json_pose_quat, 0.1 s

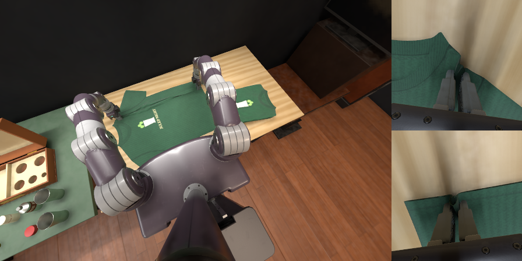R 589 -323 15, 1 0 -100, -100 0 -1, 13. L 587 285 14, 1 0 -100, 100 0 1, 12. Base. Camera -8 -24 835, 32 -15 -94, -42 -91 0
{"right": {"position": [0.589, -0.323, 0.015], "rotation": [0.002, -0.706, 0.709, -0.004], "gripper": 0.013}, "left": {"position": [0.587, 0.285, 0.014], "rotation": [0.003, 0.708, 0.706, 0.005], "gripper": 0.012}, "base": [0.000, 0.000, 0.000]}

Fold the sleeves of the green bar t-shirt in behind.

{"right": {"position": [0.588, -0.324, 0.010], "rotation": [0.002, -0.706, 0.709, -0.003], "gripper": 0.008}, "left": {"position": [0.587, 0.285, 0.010], "rotation": [0.003, 0.708, 0.706, 0.004], "gripper": 0.008}}
